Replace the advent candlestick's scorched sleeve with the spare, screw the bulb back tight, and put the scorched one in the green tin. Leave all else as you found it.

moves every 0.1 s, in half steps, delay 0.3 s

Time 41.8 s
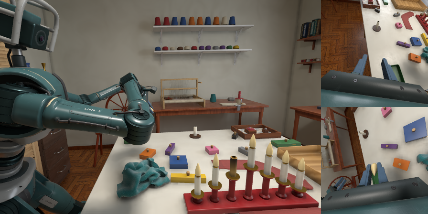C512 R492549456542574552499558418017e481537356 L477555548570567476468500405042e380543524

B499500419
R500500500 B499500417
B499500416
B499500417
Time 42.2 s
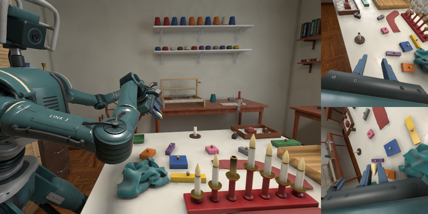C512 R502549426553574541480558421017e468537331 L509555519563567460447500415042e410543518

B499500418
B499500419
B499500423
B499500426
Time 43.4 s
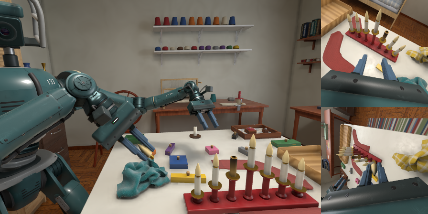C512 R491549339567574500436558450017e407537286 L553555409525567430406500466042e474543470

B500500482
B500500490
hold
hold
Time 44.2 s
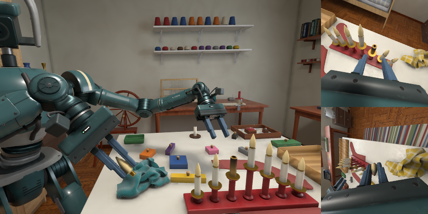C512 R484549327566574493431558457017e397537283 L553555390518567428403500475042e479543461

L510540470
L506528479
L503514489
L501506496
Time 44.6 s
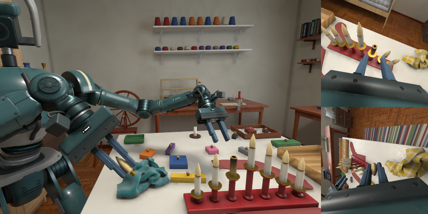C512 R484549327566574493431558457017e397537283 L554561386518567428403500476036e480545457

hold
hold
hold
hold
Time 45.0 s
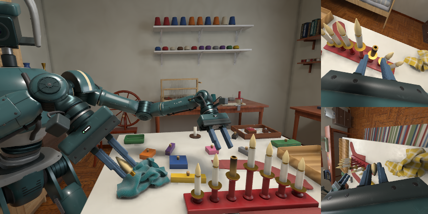C512 R484549327566574493431558457017e397537283 L555563384518567428403500475036e480546456

hold
L507514475
L514530450498498499496
L517538443
L513538452
L510532464
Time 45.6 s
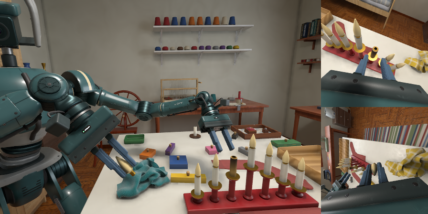C512 R484549327566574493431558457017e397537283 L557566378519566427403500475032e481546451

L507524475
L504512486
hold
hold
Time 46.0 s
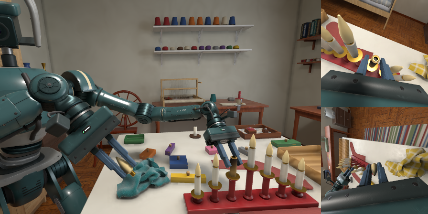C512 R484549327566574493431558457017e397537283 L559574370519566427403500474032e481546443

L498500501500500500485
hold
hold
hold
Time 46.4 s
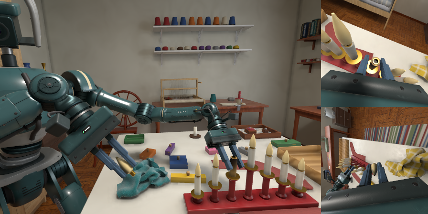C512 R484549327566574493431558457017e397537283 L559574370519566427403500474027e481547443

hold
L500500500500500500496
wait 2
L500472500
L500444500
L501430502
L501430502
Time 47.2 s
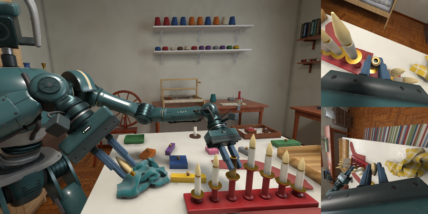C512 R484549327566574493431558457017e397537283 L559573370519566427403500474019e482546443

L496428507500496500500
L489434518500490500500
L478466538500478500500
L466504554500468500500e471540586
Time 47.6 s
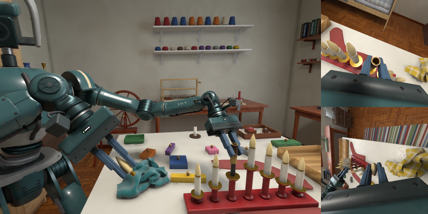C512 R484549327566574493431558457017e397537283 L559559370520566427403500474019e484540445

L457524561500464500500e459546593
L455528561500464500500
L455528561500462500500
L458528562500462500500
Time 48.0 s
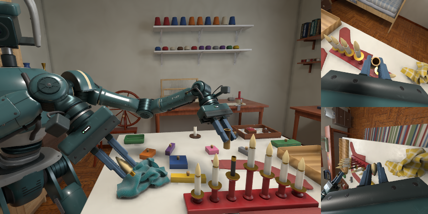C512 R484549327566574493431558457017e397537283 L553554379533566432410500457019e478546461

L456528563501464502500
L456528563501462502500
L455530561500462500500
L457532561500462500500
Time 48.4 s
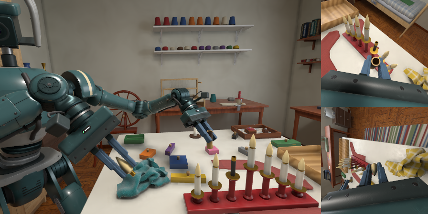C512 R484549327566574493431558457017e397537283 L542561394552566446428500431019e468548480

L459534560501462502500
L461538557501464502500
L467546549502464499500
L475550541502466499500
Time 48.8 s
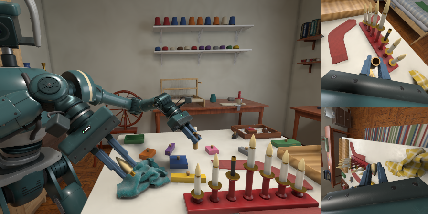C512 R484549327566574493431558457017e397537283 L534567406564566460447500415019e460545492

L481542528500474500500
L487532519500482500500
L495516510
L497506503501498502500
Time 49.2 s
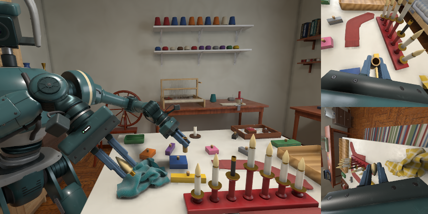C512 R484549327566574493431558457017e397537283 L526578416572567479471500404019e454547496

L500500500
hold
B500500501
B500500506
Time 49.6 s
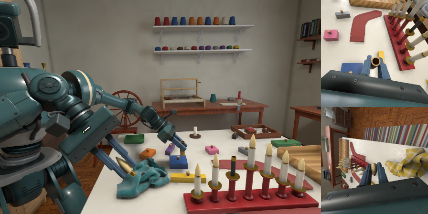C512 R484549327566574493431558457017e397537283 L526580418572567482475500403019e454548496

B500500517
B500500529
B500500541
B500500551
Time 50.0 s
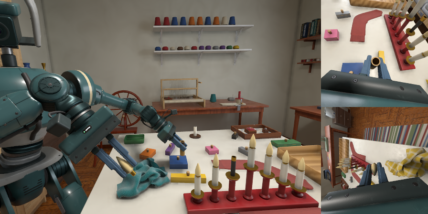C512 R486549330567574494432558456017e400537284 L525580421572567483477500403019e452548497

B500500560
B500500568
B500500573
B500500576
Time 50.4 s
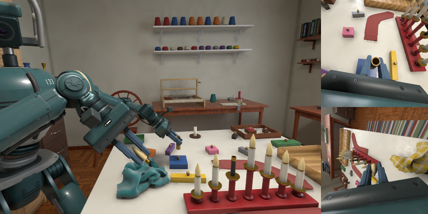C512 R494549348567574504439558446017e416537290 L520580444574567494492500400019e436548508

B500500577
B500500577
B500500574
B500500568
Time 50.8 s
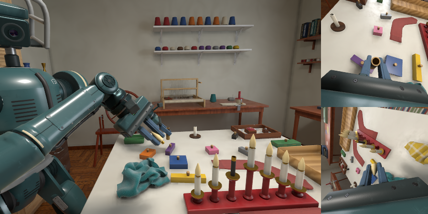C512 R502549373565574517451558435017e439537303 L508580473574567509512500401019e409548521

B500500562
B500500553
B500500543
B500500533
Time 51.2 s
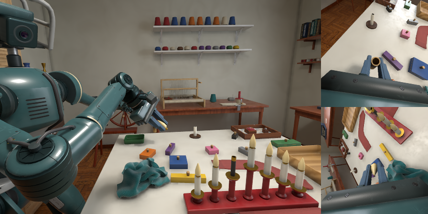C512 R503549406559574532468558425017e458537320 L486580504570567526535500406019e382548526

B500500522
B500500510
hold
hold
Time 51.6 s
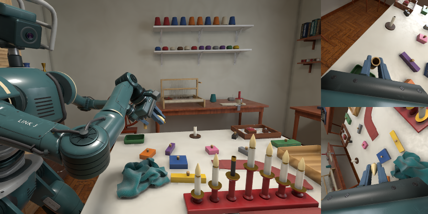C512 R502549419555574538475558422017e465537330 L475580515567567533544500410019e369548527

hold
hold
L495502497493500511500
L490504495488500522500
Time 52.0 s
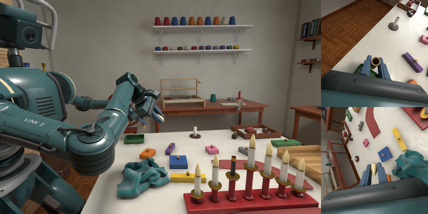C512 R502549420555574538476558422017e465537330 L474580515566567533545500411019e368548527

L487506491483500528500
L485508490482500530500
L483506491480500533500
L483504491480500533500
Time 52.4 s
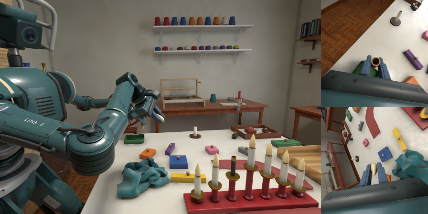C512 R502549420555574538476558422017e465537330 L472580514557577528545499411019e372547527

L484504488480502531500
L484504488480502531500
L483504491480500533500
L483504491482500532500
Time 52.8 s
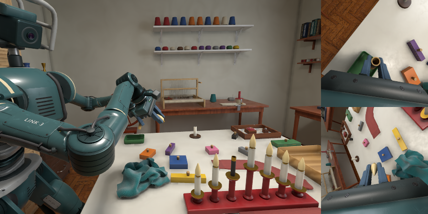C512 R502549420555574538476558422017e465537330 L468582512537592515545497411019e379548527

L483506491482500532500
L481506491482498532500e534496494
L479510494482496532500e529486500
L477514499484494530500e523484501
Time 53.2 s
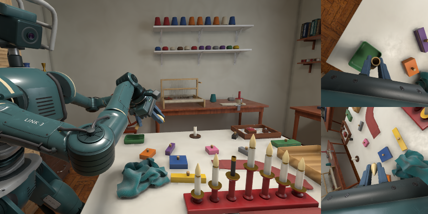C512 R502549420555574538476558422017e465537330 L465583510513599502545495411019e387550525

L475528507487492527500e512482505
L474542518492488523500e502480508
L477542521499486517500e495490506
L483534520501490510500
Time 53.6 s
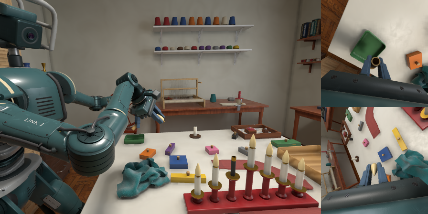C512 R502549420555574538476558422017e465537330 L460587510491599490550496413019e392546525

L491520511501494504500
L497508503
hold
hold
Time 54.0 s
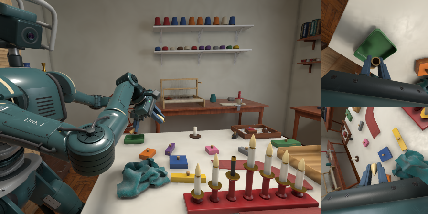C512 R502549420555574538476558422017e465537330 L456594514483598488557500418019e391545526

hold
L502522506
L501546512
L500554508
L501546504
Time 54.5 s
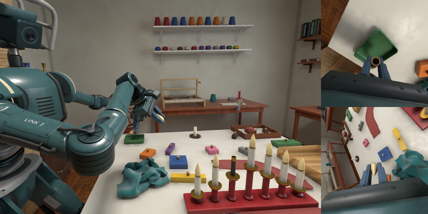C512 R502549420555574538476558422017e465537330 L456594514483598488557500418019e391546525

L502536501
L505526503500500500514
L502514501
hold
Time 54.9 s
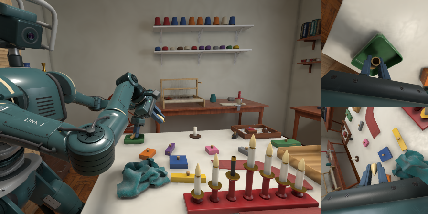C512 R502549420555574538476558422017e465537330 L457605515483598488557500418019e391549524

hold
hold
hold
L501462502
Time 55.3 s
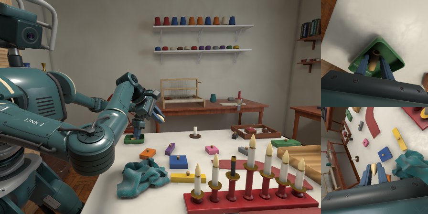C512 R502549420555574538476558422017e465537330 L457608516483598488557500418033e391550524

L499426504502500499500
L492410521507498494500
L481416541512494490500
L468434568516488485500
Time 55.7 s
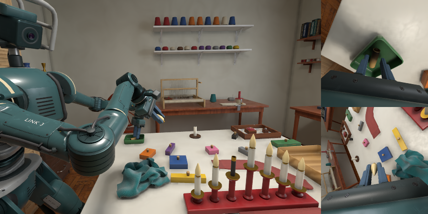C512 R502549420555574538476558422017e465537330 L457600516483598489557500418033e391547525

L458456585522486481500
L454468597525486478500
L454470597527486478500
L453468595527486478500
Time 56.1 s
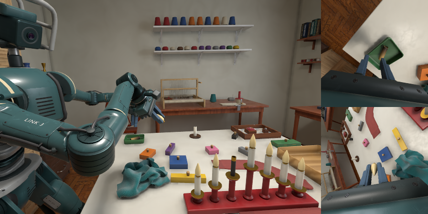C512 R502549420555574538476558422017e465537330 L450585530494600500563504423033e378535531

L453466595525486478500
L454466597525486478500
L454466597526486476500
L451466596526486476500
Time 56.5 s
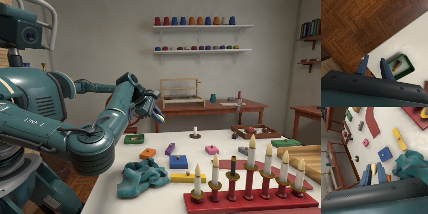C512 R502549420555574538476558422017e465537330 L440579551510598519572506431033e361513533

L451464596526486476500
L452464598527484478500
L453466595525486478503
L454466591525486478500
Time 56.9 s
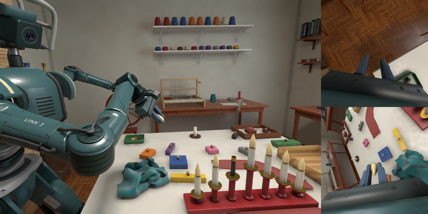C512 R502549420555574538476558422017e465537330 L430571572524589539580505441033e351493527

L455468582523488481500
L467476564519490486500
L478484544512492490500
L490492522507496494500
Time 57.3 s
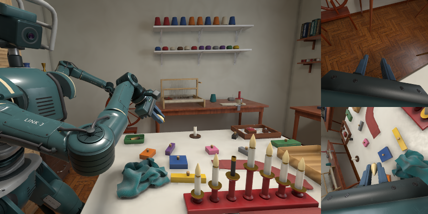C512 R502549420555574538476558422017e465537330 L420564591532576557587501450036e346488524

L496496507
hold
hold
B500500499
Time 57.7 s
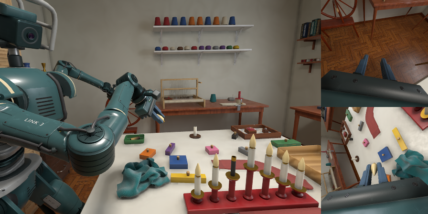C512 R502549420555574538476558422017e465537330 L417562597533571562588500453036e345488523

B500500494
B500500483
B500500470
B500500458
B500500448
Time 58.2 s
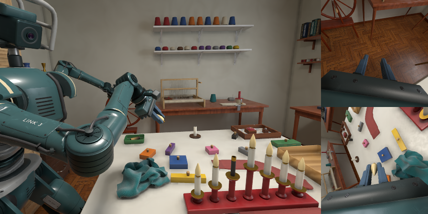C512 R502549417556574537474558423017e464537328 L421562596535571562587500451036e348488524

B500500440
B500500433
L500500500 B500500428
B500500424
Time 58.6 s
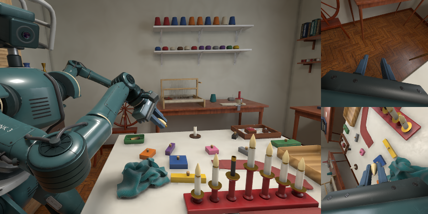C512 R504549397561574528463558427017e452537315 L450562586543571556579500439036e367488525

B500500422
B500500425
B500500427
B500500432
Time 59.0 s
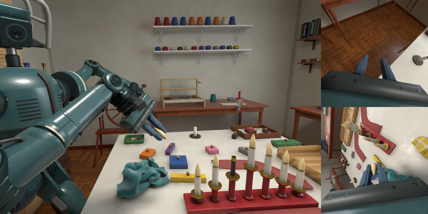C512 R500549367565574514448558437017e432537298 L491562563555571545563500423036e396488523

B500500438
B500500447
B500500456
B500500468
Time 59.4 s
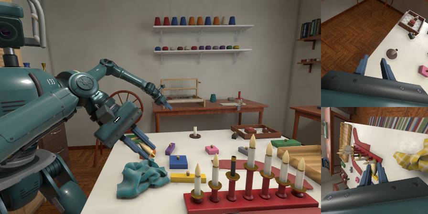C512 R490549338567574499435558451017e410537287 L525562531563571531544500410036e421488515

B500500480
hold
hold
hold
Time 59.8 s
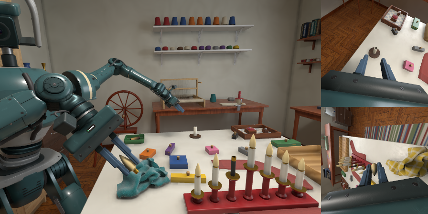C512 R485549328567574493431558457017e398537284 L536562518566571526537500407036e433488509

hold
hold
L514524506
L527550513
L536570516
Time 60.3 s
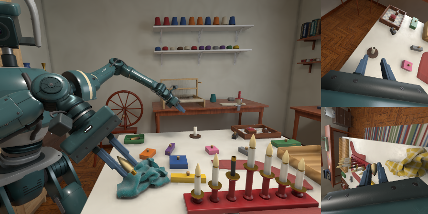C512 R485549328567574493431558457017e398537284 L536562518566571526536500407036e433488508

L539572520
L536566516
L533556513
L526544511
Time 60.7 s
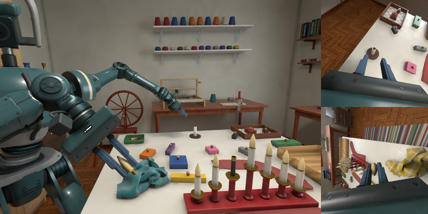C512 R485549328567574493431558457017e398537284 L542573520566571525536500407036e442499509

L517530508500502500500
L507514504
hold
hold
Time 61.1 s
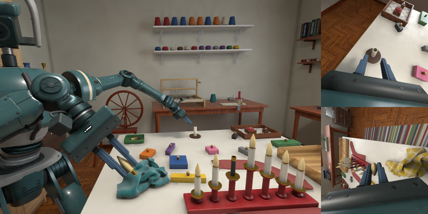C512 R485549328567574493431558457017e398537284 L549585523566571525536500407036e447509507

hold
L500500500
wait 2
L521526506
L541552513498500499496
L551564516
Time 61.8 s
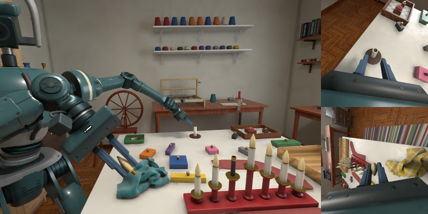C512 R484549328567574493431558457017e398537284 L549586523566571525536500407036e448509507

L547554517
L535542513
L526528509
L514516506
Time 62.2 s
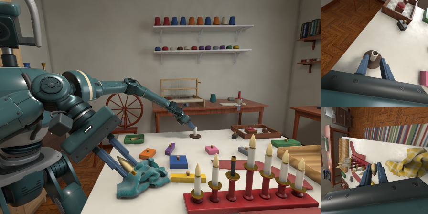C512 R485549328566574493431558457017e398537284 L558596526567571524535498407032e456525502

hold
hold
L500498500500500500484
hold
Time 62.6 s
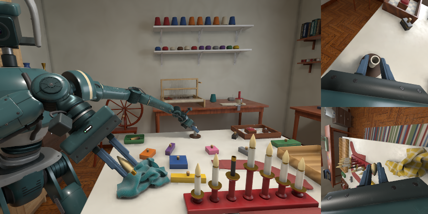C512 R485549328566574493431558457017e398537284 L562601528567570524536499407032e459532498

hold
hold
hold
L500500500500500500496
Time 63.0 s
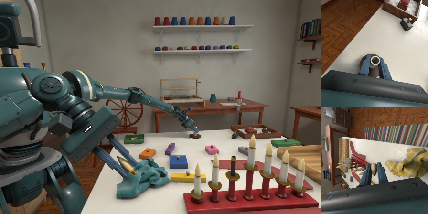C512 R484549328567574493431558457017e398537284 L562601528567570524536499407020e459531498

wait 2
L500478500
L499454498
L501430489500504500500
L500422473500508500500
L501436441500518500500
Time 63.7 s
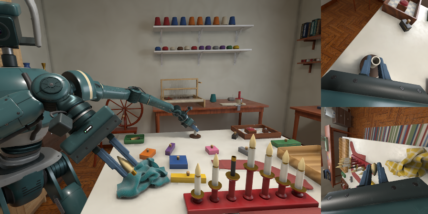C512 R485549328566574493431558457017e398537284 L562596528567570524536499407020e458528500

L501456410500528500500
L502468395498534501500
L502472393498536501500
L499474392500536500500
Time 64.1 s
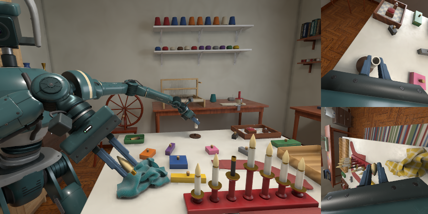C512 R484549328567574493431558457017e398537284 L562581513570570514520499402020e453519504

L499474392500536500500
L499474392500534500500
L499474390498534501500
L499474390498536501500
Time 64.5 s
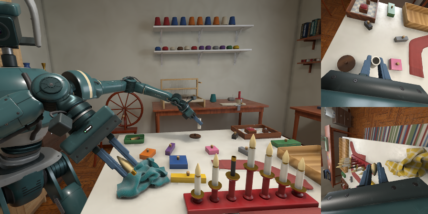C512 R484549328567574493431558457017e398537284 L562576493571570498497500400020e452516505

L499474392500536500500
L498476394500534500500
L496474393500534500500
L495472391501534502500
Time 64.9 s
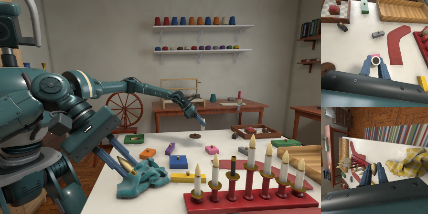C512 R484549328567574493431558457017e398537284 L562570469568570479471500404020e454518504

L497472392500534500500
L498474394498536501500
L496474393498536501500e540526459
L496474393500534500500
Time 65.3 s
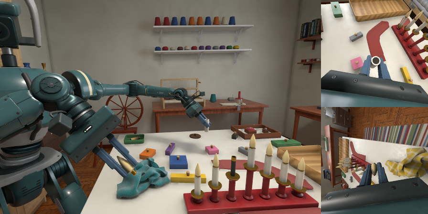C512 R484549328567574493431558457017e398537284 L561564446561570463448500415020e460524499

L494474393500534500500
L494474395500534500500
L494474395500534500500
L494474395500534500500
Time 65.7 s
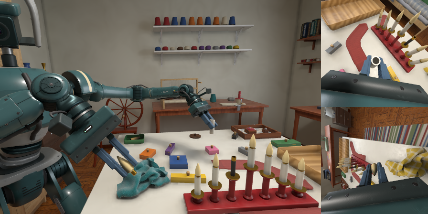C512 R484549328567574493431558457017e398537284 L559558423549571448427500431020e468530489

L494472395498534501500
L494472395500534500500
L493476398500532500500
L497486399500528500500
